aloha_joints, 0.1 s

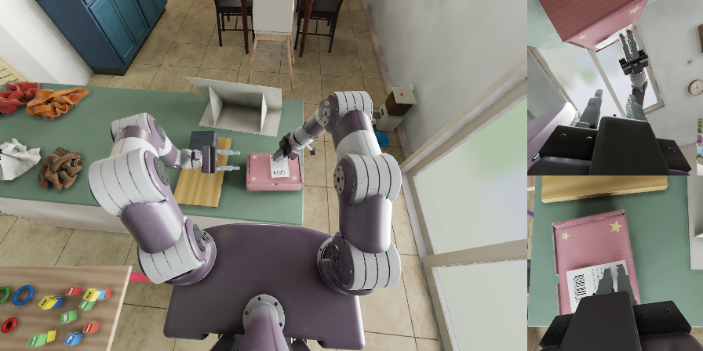R joints -5 55 22 77 56 40 -137, 497 -29 91, -3 53 -84, 100 7 1, 13. L joints 26 37 62 65 -111 -88 160, 407 125 197, 10 -98 -14, 81 0 58, 44. Torso joints 766. Base. Head 3 62. Camera 5 4 843, 47 2 -88, 5 -100 0
[0.448, 0.649, 1.074, 1.127, -1.939, -1.532, 2.786, 0.47, -0.090, 0.953, 0.378, 1.342, 0.972, 0.706, -2.391, 0.13, 0.766, 0.000, 0.000, 0.000, 0.051, 1.081]

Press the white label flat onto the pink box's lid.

[0.448, 0.648, 1.073, 1.127, -1.939, -1.533, 2.787, 0.47, -0.093, 0.940, 0.380, 1.354, 0.967, 0.704, -2.381, 0.14, 0.766, 0.000, 0.000, 0.000, 0.051, 1.081]
